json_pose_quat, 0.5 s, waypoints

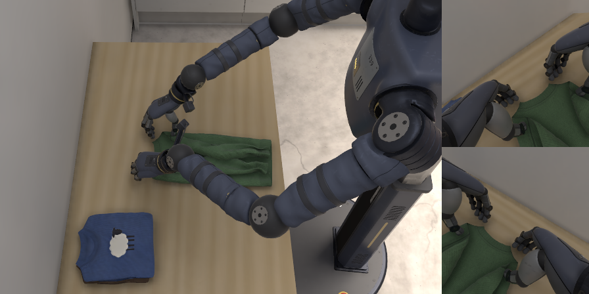R 609 -85 31, -7 22 -97, 98 18 -3, 48, tips 15 15 124, 21 78 125, 4 79 125, -12 78 122, -28 81 109. L 614 44 32, -5 -23 -97, -99 10 3, 48, tips 15 -16 124, 21 -78 126, 4 -78 125, -13 -78 121, -27 -80 110. Base. Camera 407 781 1327, 1 -54 -84, -100 -9 4
{"right": {"position": [0.609, -0.085, 0.031], "rotation": [0.096, -0.636, -0.763, -0.063], "gripper": 0.048, "thumb": [0.015, 0.015, 0.124], "index": [0.021, 0.078, 0.125], "middle": [0.004, 0.079, 0.125], "ring": [-0.012, 0.078, 0.122], "little": [-0.028, 0.081, 0.109]}, "left": {"position": [0.614, 0.044, 0.032], "rotation": [0.097, 0.667, -0.735, 0.067], "gripper": 0.048, "thumb": [0.015, -0.016, 0.124], "index": [0.021, -0.078, 0.126], "middle": [0.004, -0.078, 0.125], "ring": [-0.013, -0.078, 0.121], "little": [-0.027, -0.080, 0.110]}, "base": [0.000, 0.000, 0.000]}

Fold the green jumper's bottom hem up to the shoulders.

{"right": {"position": [0.610, -0.083, 0.014], "rotation": [0.100, -0.634, -0.764, -0.062], "index": [0.021, 0.079, 0.125], "ring": [-0.012, 0.079, 0.122]}, "left": {"position": [0.616, 0.042, 0.017], "rotation": [0.098, 0.668, -0.735, 0.063], "gripper": 0.047, "thumb": [0.015, -0.015, 0.124], "ring": [-0.013, -0.079, 0.121], "little": [-0.027, -0.081, 0.109]}}
